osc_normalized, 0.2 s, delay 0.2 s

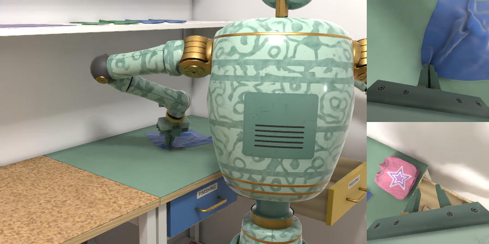R 517 -132 976, 49 9 -86, 17 -99 0, 38. L 357 387 825, 40 28 -87, 57 -82 0, 2. Base. Camera -1226 52 1312, 96 17 -24, 17 -99 0

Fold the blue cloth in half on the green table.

[0.000, 0.000, 0.000, 0.000, 0.000, 0.000, 0.30, 0.004, -0.003, 0.002, 0.000, 0.000, 0.000, 0.93, 0.000, 0.000, 0.000]
